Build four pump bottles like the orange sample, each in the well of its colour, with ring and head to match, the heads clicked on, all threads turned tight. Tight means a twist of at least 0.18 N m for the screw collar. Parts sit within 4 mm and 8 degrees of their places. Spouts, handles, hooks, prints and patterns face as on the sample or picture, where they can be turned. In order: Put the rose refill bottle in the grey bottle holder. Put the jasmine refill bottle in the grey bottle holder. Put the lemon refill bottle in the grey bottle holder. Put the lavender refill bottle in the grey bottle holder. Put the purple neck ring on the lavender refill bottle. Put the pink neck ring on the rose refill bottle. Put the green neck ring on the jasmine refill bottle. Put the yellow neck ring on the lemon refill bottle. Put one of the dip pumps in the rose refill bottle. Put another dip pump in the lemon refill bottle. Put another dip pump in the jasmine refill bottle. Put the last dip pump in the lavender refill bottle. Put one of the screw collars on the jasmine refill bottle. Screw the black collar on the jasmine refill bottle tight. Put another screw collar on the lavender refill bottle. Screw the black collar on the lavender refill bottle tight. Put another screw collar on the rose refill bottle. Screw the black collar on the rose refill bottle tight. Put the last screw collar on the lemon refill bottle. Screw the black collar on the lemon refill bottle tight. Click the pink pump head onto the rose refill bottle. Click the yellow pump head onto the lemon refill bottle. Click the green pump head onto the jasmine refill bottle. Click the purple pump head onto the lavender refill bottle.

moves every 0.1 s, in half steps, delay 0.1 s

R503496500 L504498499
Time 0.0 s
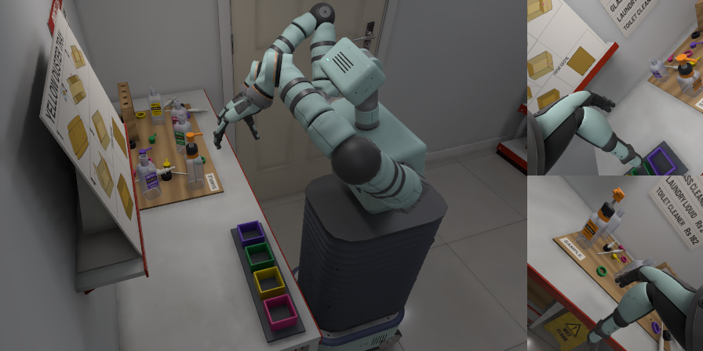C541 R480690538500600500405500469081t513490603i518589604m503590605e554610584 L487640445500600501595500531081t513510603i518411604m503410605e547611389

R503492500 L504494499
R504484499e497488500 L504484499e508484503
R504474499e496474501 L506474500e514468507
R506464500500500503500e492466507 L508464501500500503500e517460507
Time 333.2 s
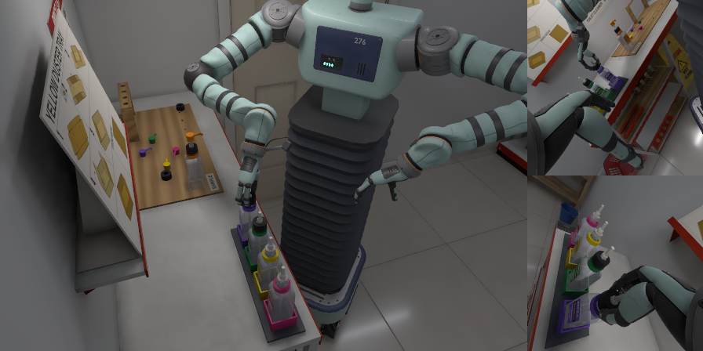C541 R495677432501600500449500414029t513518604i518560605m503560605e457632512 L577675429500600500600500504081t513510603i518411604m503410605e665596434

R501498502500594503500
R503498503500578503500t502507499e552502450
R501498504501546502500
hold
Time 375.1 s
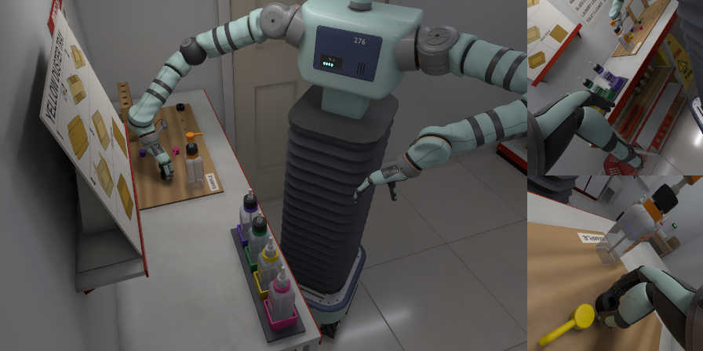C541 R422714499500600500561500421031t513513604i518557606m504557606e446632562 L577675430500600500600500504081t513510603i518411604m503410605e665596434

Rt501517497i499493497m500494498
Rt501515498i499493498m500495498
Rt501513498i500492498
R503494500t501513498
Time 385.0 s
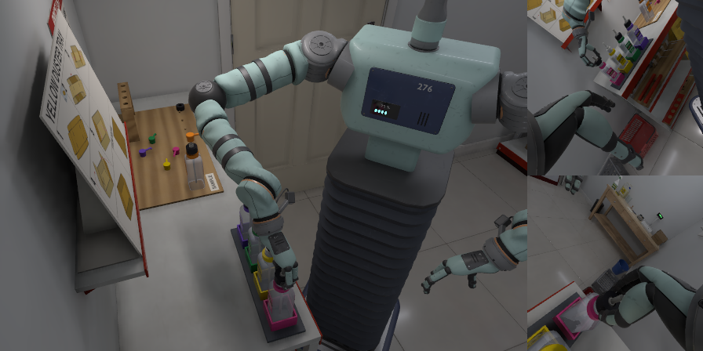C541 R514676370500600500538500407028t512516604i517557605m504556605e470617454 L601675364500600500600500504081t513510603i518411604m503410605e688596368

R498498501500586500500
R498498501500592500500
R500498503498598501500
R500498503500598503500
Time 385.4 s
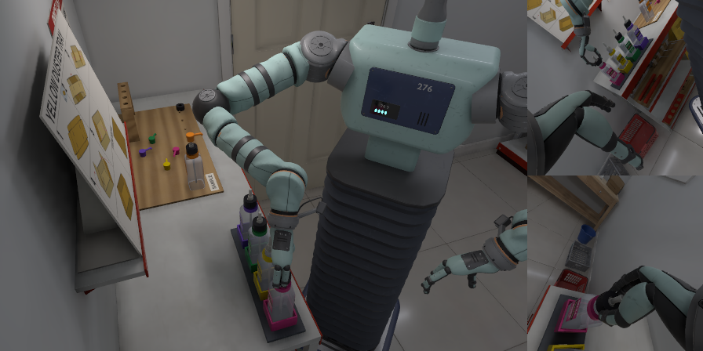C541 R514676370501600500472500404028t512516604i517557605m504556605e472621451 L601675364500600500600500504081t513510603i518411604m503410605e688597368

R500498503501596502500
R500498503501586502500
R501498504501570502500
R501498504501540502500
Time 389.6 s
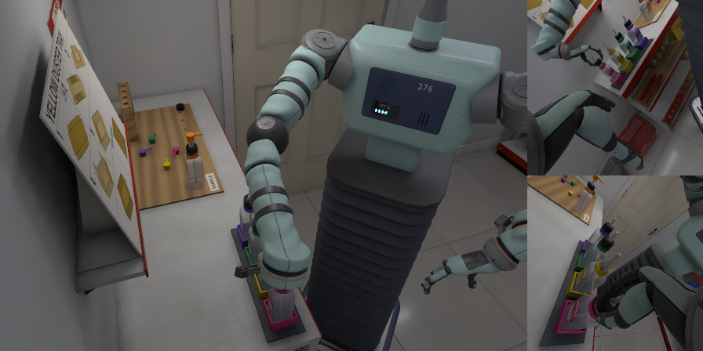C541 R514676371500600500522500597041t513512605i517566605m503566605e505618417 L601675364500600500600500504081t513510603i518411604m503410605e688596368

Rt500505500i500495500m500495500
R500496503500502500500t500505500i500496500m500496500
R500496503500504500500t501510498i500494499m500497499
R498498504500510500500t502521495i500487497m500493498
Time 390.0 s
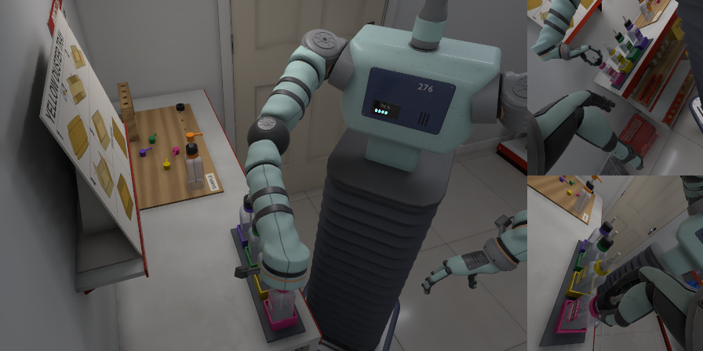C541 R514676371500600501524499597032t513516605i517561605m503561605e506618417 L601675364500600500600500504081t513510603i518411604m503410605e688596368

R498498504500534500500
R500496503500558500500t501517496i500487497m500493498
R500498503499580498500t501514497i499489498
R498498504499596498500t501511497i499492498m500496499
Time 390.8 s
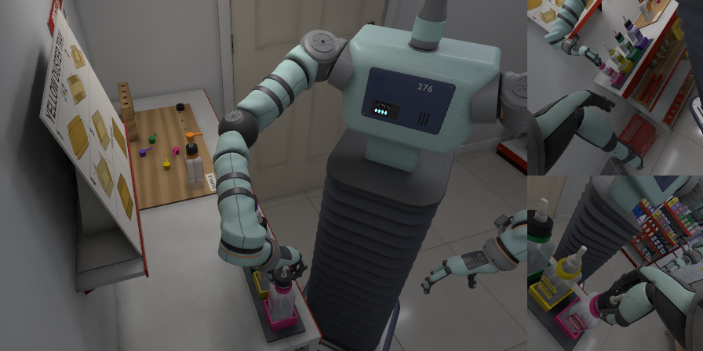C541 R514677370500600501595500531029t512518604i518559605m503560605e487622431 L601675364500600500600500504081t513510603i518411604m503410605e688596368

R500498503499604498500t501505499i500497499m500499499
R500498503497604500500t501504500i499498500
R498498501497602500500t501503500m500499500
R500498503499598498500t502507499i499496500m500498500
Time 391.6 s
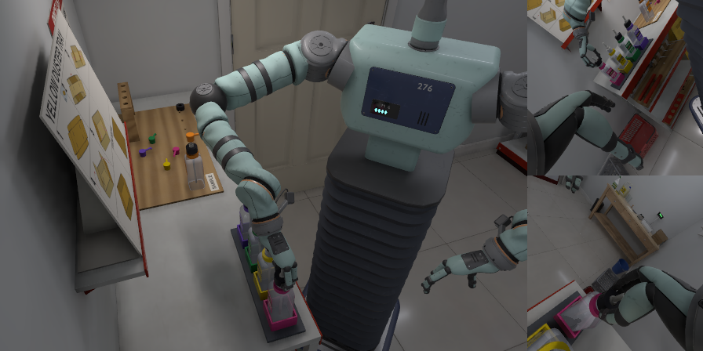C541 R514677370500600500537500407029t513518604i518560605m504560605e470619455 L601675364500600500600500504081t513510603i518411604m503410605e688596368

R498498501500596500500t501508499i499495499m500498500
R498498501498602501500t502513497i499492498m500496499
R498496501498604501500t502517496i499490498m500495499
R500496503498604501500t502516497
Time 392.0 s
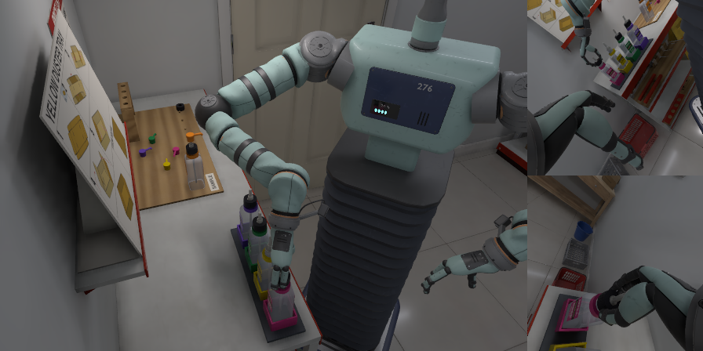C541 R514677370501600500467500406029t513518604i518560605m504560605e474626451 L601675364500600500600500504081t513510603i518411604m503410605e688596368

R500498503500592503500t502514497e550514438
R501498502503574503500t502512498i500492498
R500496503501544502500t502510498i500493498m500497499
Rt501507499i500495499
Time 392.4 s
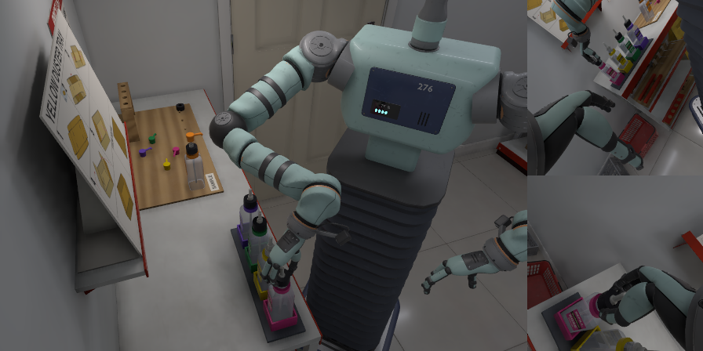C541 R514677370500600499414500449028t513519604i518559605m503560605e484629439 L601675364500600500600500504081t513510603i518411604m503410605e688596368

Rt501506499i499496499m500498499
Rt501505500i499497500m500498500
Rt501505499
Rt501506499
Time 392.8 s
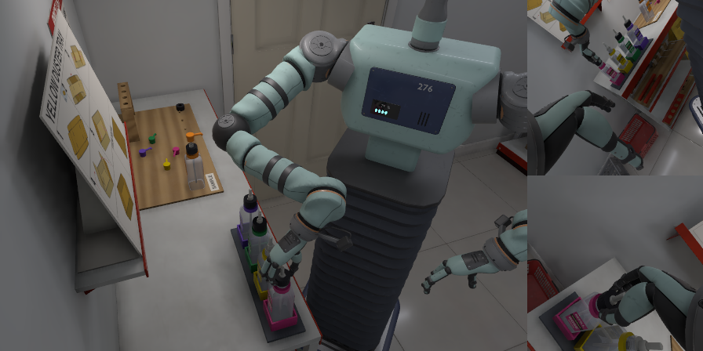C541 R514677370500600499411499454030t513518605i517560605m503560605e485629437 L601675364500600500600500504081t513510603i518411604m503410605e688596368

Rt501505499m500498499
Rt501502500i500498500m500499500
R500498503t500500501i500500499m500500499
R500498503500498500500t500499500i500501500m500501500
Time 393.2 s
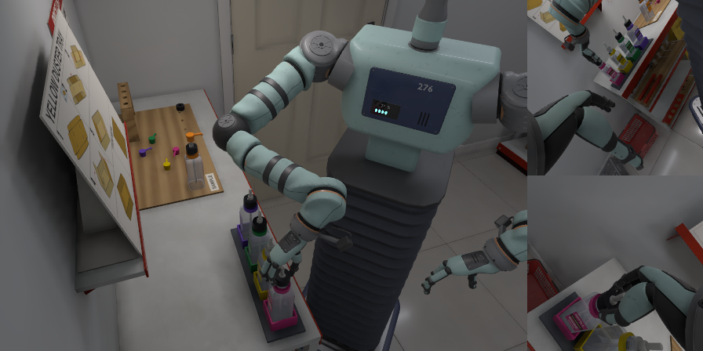C541 R514677370500600500411499454030t513517605i517560606m503560605e485629437 L601675364500600500600500504081t513510603i518411604m503410605e688596368

R500498503500494500500t500499500i500502500m500502500
R498496504500478500500t500498499i500503500m500503500
R498496504500456500500t500497500i500503500m500504500
R500498503500432500500t500496500i500505500m500505500
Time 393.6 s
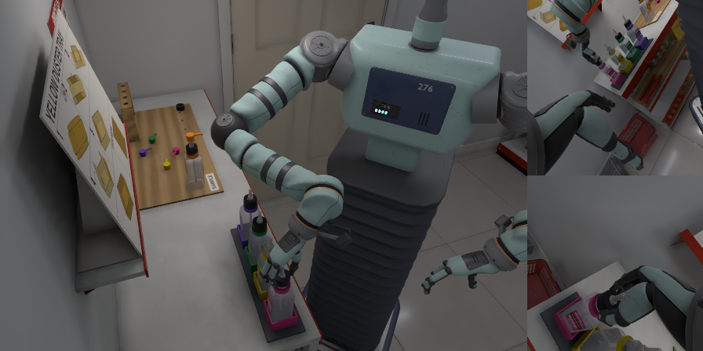C541 R514677370500600500418500443034t513515605i517562605m503562605e483629439 L601675364500600500600500504081t513510603i518411604m503410605e688596368

R500498503500412500500
R500498503499400498500i500502500
R500496503499396498500
R500496503502400499500
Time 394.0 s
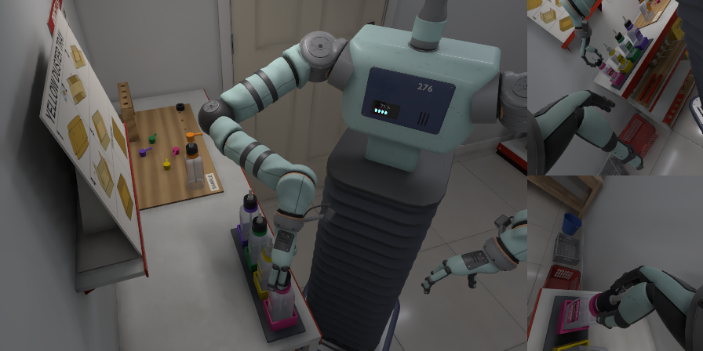C541 R514677370499600500473500404042t513512605i517566606m503566605e475627450 L601675364500600500600500504081t513510603i518411604m503410605e688596368

R500498503500406497500
R500498500500410497500t500501500
R500494500499414498500
R500494500499414498500
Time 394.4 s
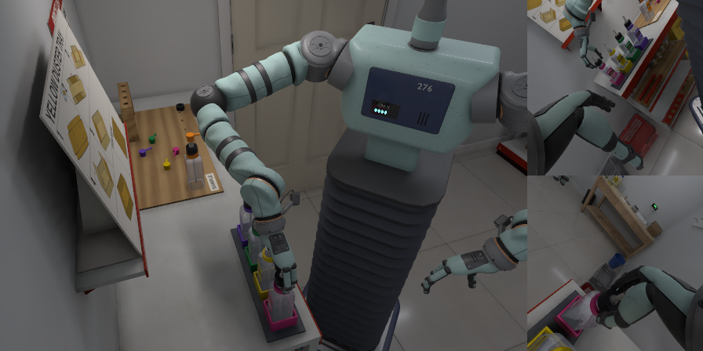C541 R514677371499600501543501410042t513512605i517566606m503566605e470620455 L601675364500600500600500504081t513510603i518411604m503410605e688596368

R500496500500408497500
R501496502500400497500
R503496503499396498500
R503496503500396500500
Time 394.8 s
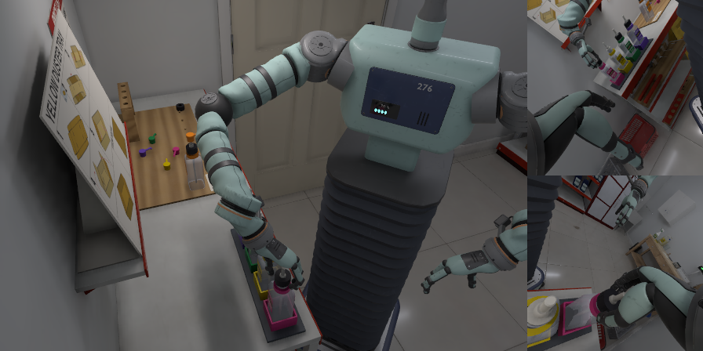C541 R514677370501600500592500461041t513513605i517566606m503566605e474622449 L601675364500600500600500504081t513510603i518411604m503410605e688596368

R503496503500398500500
R503496503500404500500
R503498503500414503500
R501498504500440503500
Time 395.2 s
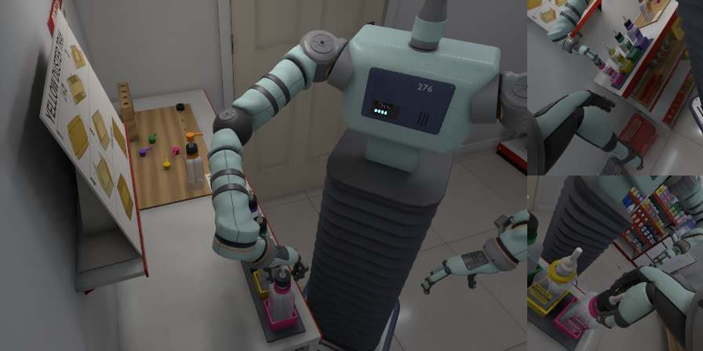C541 R514677370502600500594498534041t513513605i517566605m503566605e486623433 L601675364500600500600500504081t513510603i518411604m503410605e688596368

R500496506500472503500
hold
hold
hold
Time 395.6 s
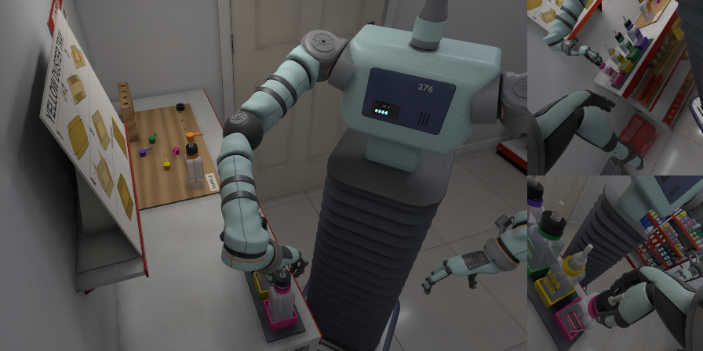C541 R514677370501600500585499552041t513513605i517566605m503567605e492621427 L601675364500600500600500504081t513510603i518411604m503410605e688596368

hold
Rt500503500i500497500m500497500
R500498503500502500500t500506500i500495500m500495500
R500498503i500495500m500495500
R500496503500502500500t500501500i500499500m500499500
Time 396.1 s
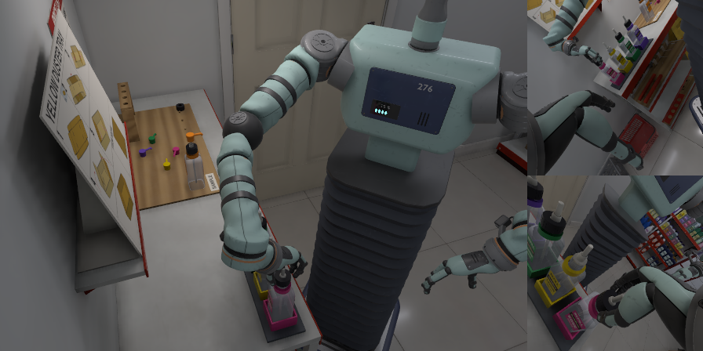C541 R514677370501600500586499551037t513515605i517564606m503564605e492621427 L601675364500600500600500504081t513510603i518411604m503410605e688596368

R500496503500504500500t501511498i500493499m500497499
R500498503500512500500t501520495i500487497m500494498
R500498503500534500500t501512497i500491498m500496499
R498498504500560500500t501511497i500490498m500496499
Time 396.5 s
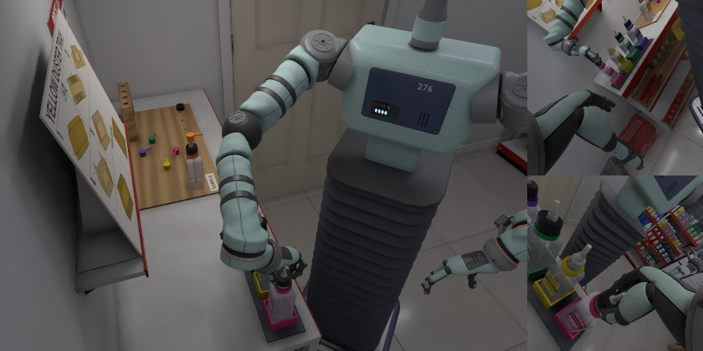C541 R514677370501600500588499547029t513520604i518561605m503561605e491622428 L601675364500600500600500504081t513510603i518411604m503410605e688596368

R498498504500584500500i499491498e442506561
R497498503500600500500
R497498503499604498500t502512497i499491498
R498498504497606500500
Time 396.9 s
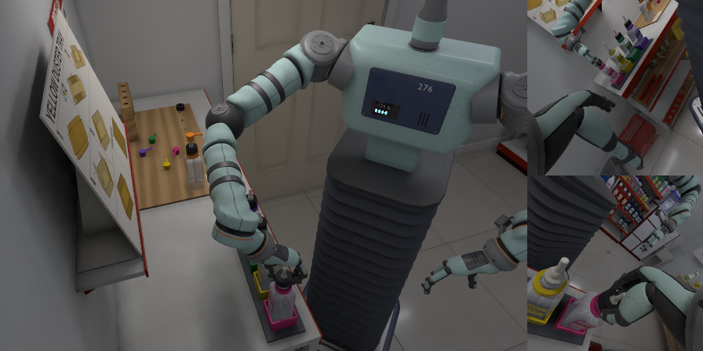C541 R514677370500600501599500489029t512519604i518560605m503560605e479623440 L601675364500600500600500504081t513510603i518411604m503410605e688596368

R500498503498604501500t503514497i499490498m501496499
R500498503499602498500
R501498502499594498500t503513497
R501498502499586498500i500491498
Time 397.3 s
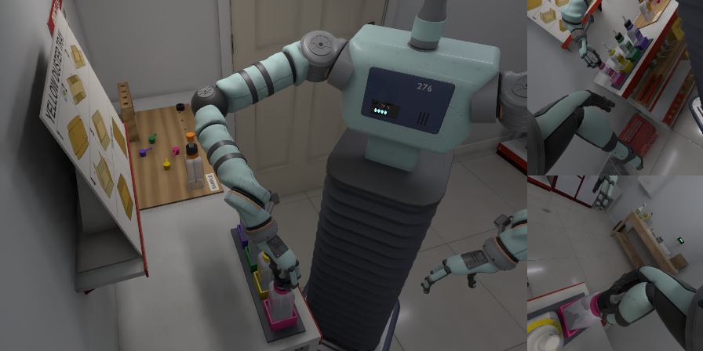C541 R514677370500600501562501421028t512519604i518560605m503560605e471619453 L601675364500600500600500504081t513510603i518411604m503410605e688596368

R501498502500588500500t502512498i500492499m500497500
R498496501498594501500t502511498
R498498501498600501500t502510498
R498498501500606500500t502509498i499494498m500498499
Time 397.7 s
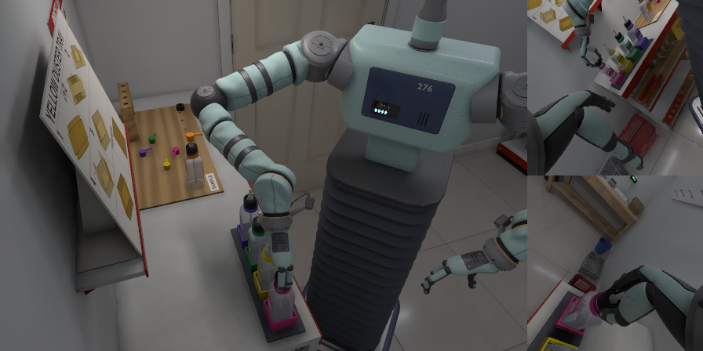C541 R514677370500600500498500400029t513519604i518560606m503560605e471620453 L601675364500600500600500504081t513510603i518411604m503410605e688596368

R498498501498608501500t502506499i499495499m500499500
R501498502500606503500t502505499i499496499e551518431
R501498502501596502500
R500496503501578502500t501506499
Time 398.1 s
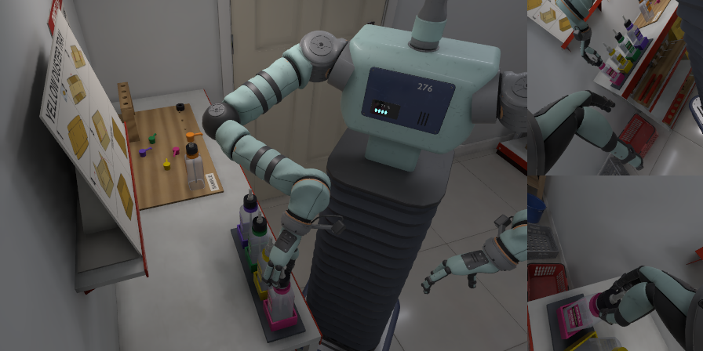C541 R514677370501600499426500433030t513519604i518561605m503560605e480626442 L601675364500600500600500504081t513510603i518411604m503410605e688597368

R498496504503544503500t501507499
Rt501508499i500494499
Rm500498499
R500498503500500500500t502508499
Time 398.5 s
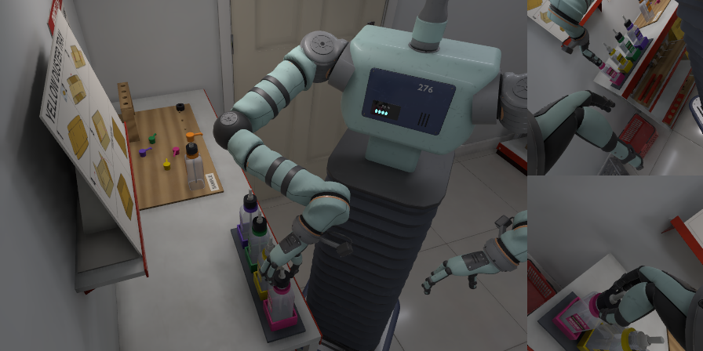C541 R514677370499600500407499464030t513518604i518561605m503560605e486626434 L601675363500600500600500504081t513510603i518411604m503410605e688597368

Rt502507499i499495499
Rt501505499i499496499m500499500
R500496503t500502500i500499500
Rt500499500i500501500m500501500
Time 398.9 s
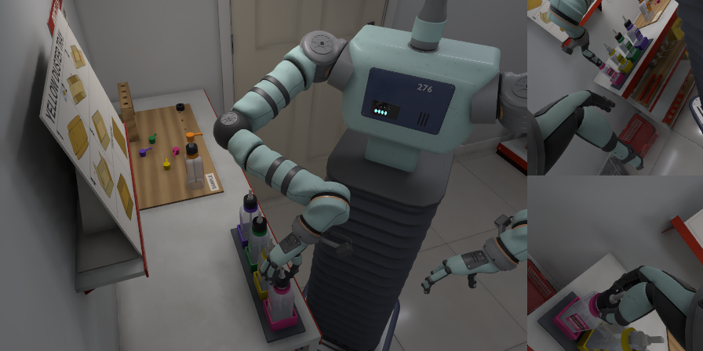C541 R514677370499600500407499464029t513518605i518561605m503560605e486626434 L601675364500600500600500504081t513510603i518411604m503410605e688597368

R500498503500496500500t500499500i500501500m500501500
R498498504500488500500t500498500i500502500m500503500
R498496504500466500500t500498500i500503500m500503500
R500498503499442498500t500495500i500505500m500505500
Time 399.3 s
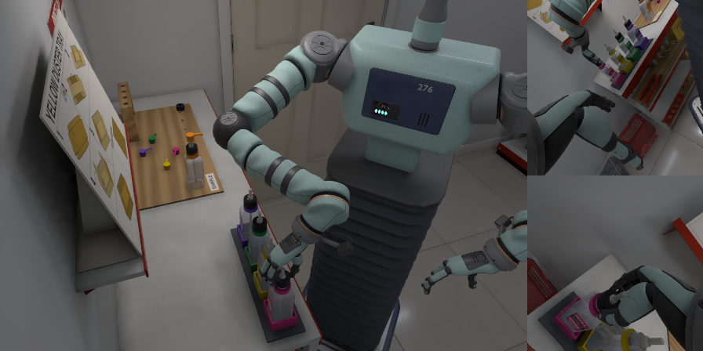C541 R514677370499600500408499460033t513517605i518562605m503562605e485626435 L601675364500600500600500504081t513510603i518411604m503410605e688597368

R500498503499420498500t500496500i500503500m500503500
R498498504500404500500e452484561
R498498504500396500500
R500496503499396498500
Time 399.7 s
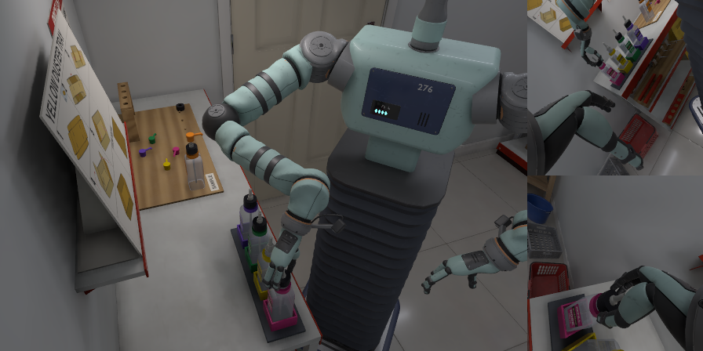C541 R514677370499600500445500416041t513513605i518566605m503566605e477626446 L601675364500600500600500504081t513510603i518411604m503410605e688597368

R501496502500400497500
R500498503502404499500
R498496501499410498500
R500496500497416497500
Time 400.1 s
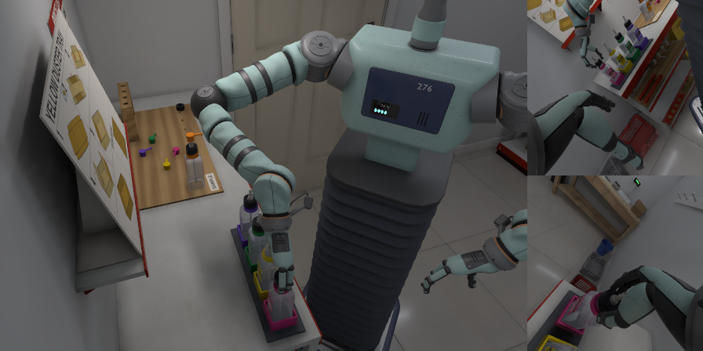C541 R514678371499600501520501402041t513512605i518566605m503566605e470619454 L601675364500600500600500504081t513510603i518411604m503410605e688597368

R500496500500416497500
R500496500502410499500
R501496502500402500500
R503496503499398498500
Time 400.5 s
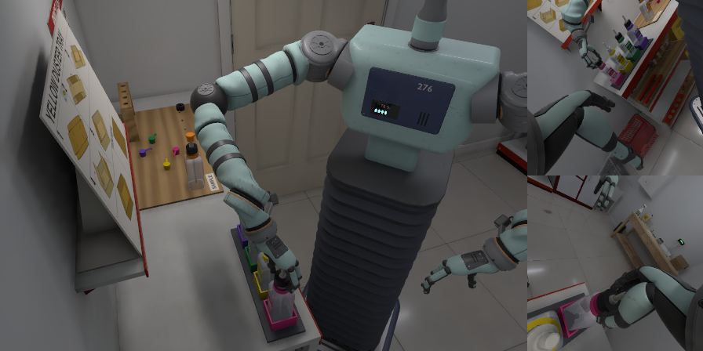C541 R514677370500600500576501435041t513512605i518566605m503566605e472618451 L601675364500600500600500504081t513510603i518411604m503410605e688596368

R503496503500396497500
R503496503500396500500
R503496503500396503500
R501496504500396503500
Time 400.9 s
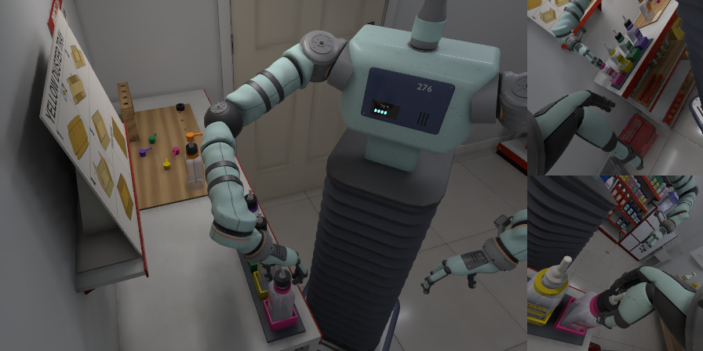C541 R514677370501600500600499508041t513512605i518566605m503566605e482622436 L601675364500600500600500504081t513510603i518411604m503410605e688596368

R501496504500396503500
R501496504500398503500
R498498504500408503500
R498496504500424503500
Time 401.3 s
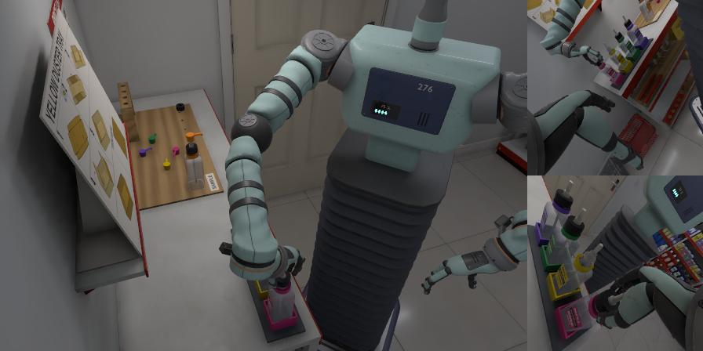C541 R514677370502600500564499577041t513512605i518566605m503566605e499620421 L601675364500600500600500504081t513510603i518411604m503410605e688596368

R498496504501456504500
hold
R498498504500498503500
hold
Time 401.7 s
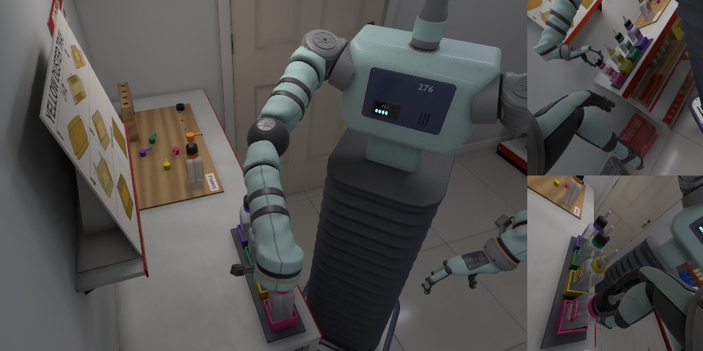C541 R514677370501600501533499595041t513512605i518566605m503566605e505619417 L601675364500600500600500504081t513510603i518411604m503410605e688596368

R498496504t500504500i500497500m500497500
R498496504t500507500i500495500m500495500
R498496504500502500500i500495500
Rt500505499m500499500
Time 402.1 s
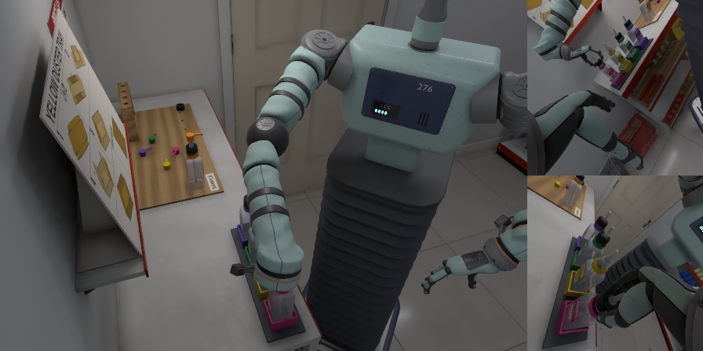C541 R514677370500600501532499595036t513515605i518564605m503563605e505619417 L601675364500600500600500504081t513510603i518411604m503410605e688596368

R497496505500502500500t501516496i500490498m500495499
R497496505500504500500t502525492i499484495m501492497
R498498504500510500500t502522494m501493498
R500498503500532500500t502519494i499484496
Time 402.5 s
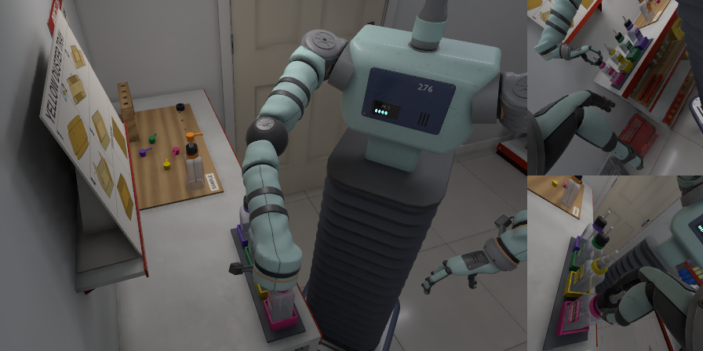C541 R514677371500600501535499594028t512521604i518561605m503560605e505619418 L601675364500600500600500504081t513510603i518411604m503410605e688596368

R500496503498558501500t502517495i500488497m500495499
R501498504497582500500t503514496i500490498m500496499
R500498506499598498500t503511498i499491499m500497500
R497496505499604498500t503509499i499493499m500498500
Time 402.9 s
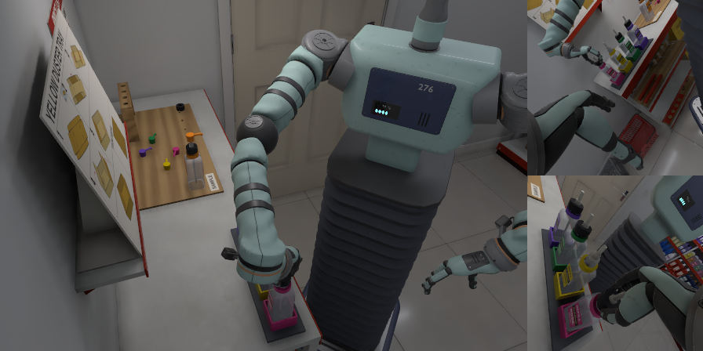C541 R514677370499600500570500572027t511520604i518561605m504560605e497620422 L601675363500600500600500504081t513510603i518411604m503410605e688596368

R497496503499604498500t503508499
R498498501499604498500t503507499i499495499m500499500
R498498501499606498500t502505499i499496499
R500498503499606498500t502504499i500497499m500500499
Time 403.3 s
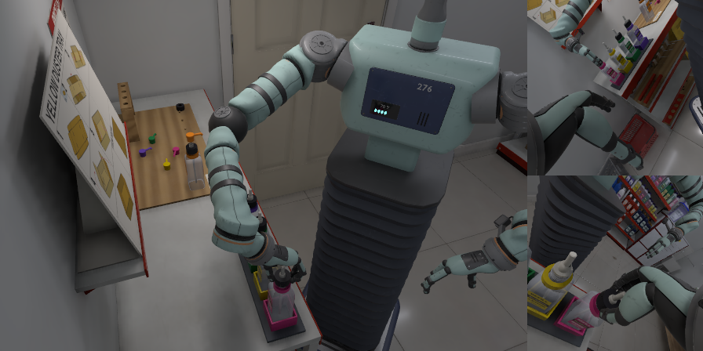C541 R514677370499600500600501501029t512519605i518561605m503560605e481624438 L601675364500600500600500504081t513510603i518411604m503410605e688596368

R500498503499604498500t502503500m500501500
R500498503499600498500t502502500i500498500
R500498503499594498500t502506499i499495499m500499500
R500496503499586498500t502509498i499493499m500497499
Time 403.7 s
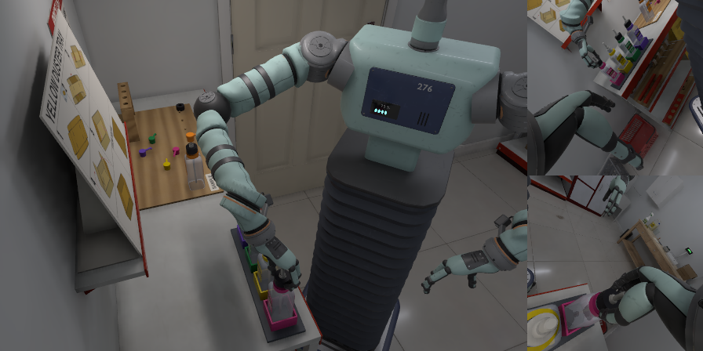C541 R513677370500600501571501429030t513518605i518561605m503561605e472622453 L601675364500600500600500504081t513510603i518411604m503410605e688596368

R501498502497582500500t502508498i499494499e496508511
R501498502498586501500i500493499m500498500
R500498503500592500500t501507499
R498496501500598500500t501509498m500498500
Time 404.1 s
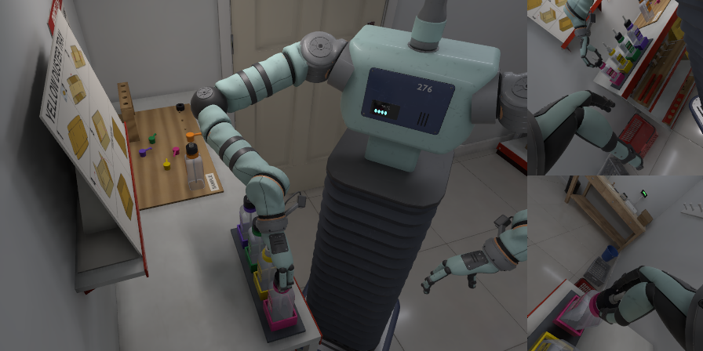C541 R514678370500600500513500401029t513519604i518561605m503560605e471622455 L601675364500600500600500504081t513510603i518411604m503410605e688597368

R501498502500604500500
R500498503498606501500t501508498i499494499
R500496503500604503500t502507499i499495499m500499500
R500498503501592502500t502506499
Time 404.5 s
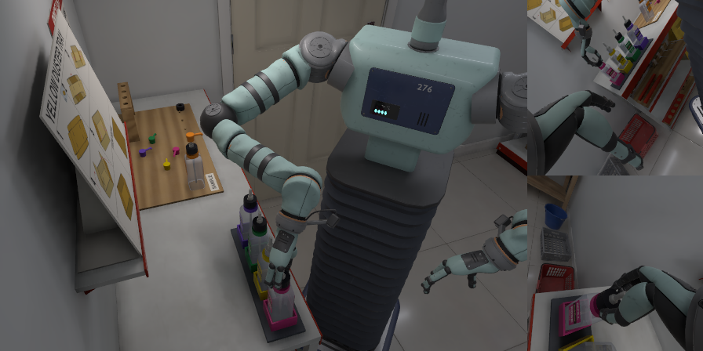C541 R513678371501600499440500420029t513519604i518561605m503559605e478629446 L601675364500600500600500504081t513510603i518411604m503410605e688597368

R500498503501574502500
R500496503503544503500t502506499i500496499
hold
hold
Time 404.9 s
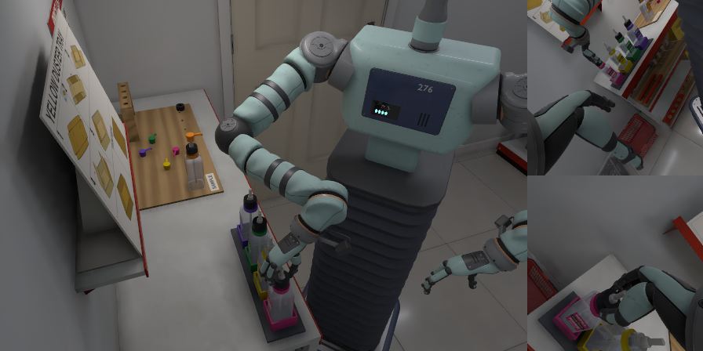C541 R513678370500600500407500463029t513519604i518561605m503560605e486631436 L601675363500600500600500504081t513510603i518411604m503410605e688597368

Rt501506499i500495499
Rt501505499i500496499
Rt500502500i500499500m500499500
Rt500499500i500501500m500501500
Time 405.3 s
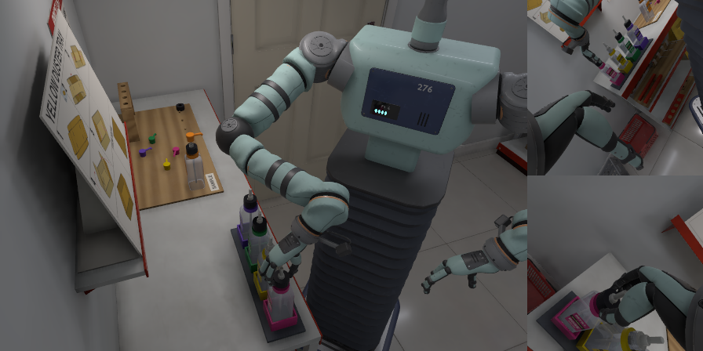C541 R513677370499600500407500464029t513519604i518561605m503560605e487631436 L601675364500600500600500504081t513510603i518411604m503410605e688597368

R500498503500496500500t500499500i500502500m500502500
R500498503499488498500t500498500i500502500m500503500
R500498503499468498500t500497500i500503500m500503500
R498498504500446500500t500496500i500504500m500504500
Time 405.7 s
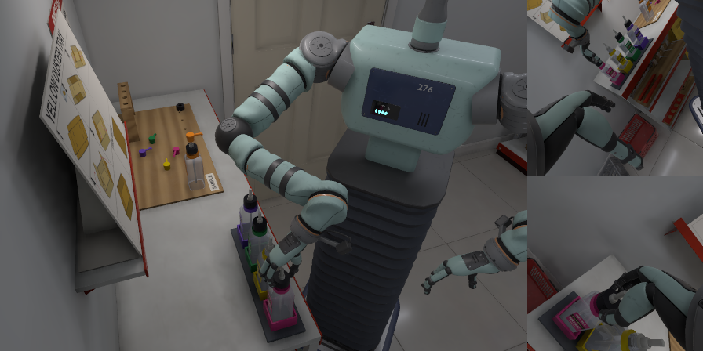C541 R513678370500600500410500457033t513517604i518563605m503562605e486631437 L601675364500600500600500504081t513510603i518411604m503410605e688597368

R498498504500424500500t500496500i500502500m500504500e459490547
R500496503499408498500
R500496503499402498500
R500498503500400500500
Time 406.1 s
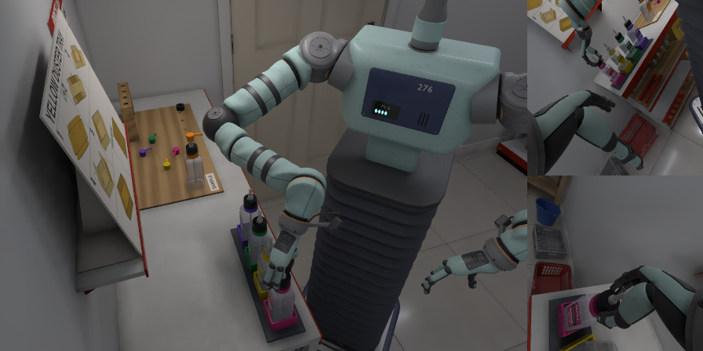C541 R514678370500600500451500413040t512513604i518566605m503566605e478630447 L601675364500600500600500504081t513510603i518411604m503410605e688597368

R500496503499402498500i499500500
R500496503500406497500
R500496500500412497500
R500496500499416498500
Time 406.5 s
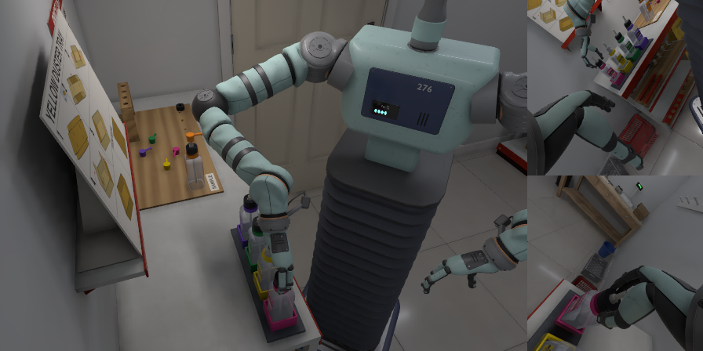C541 R514678371499600501523501403041t512513604i518566605m503566605e471624456 L601675364500600500600500504081t513510603i518411604m503410605e688597368

R498496501499416498500
R500498503502412499500
R501496502502406499500
R503494500499402498500
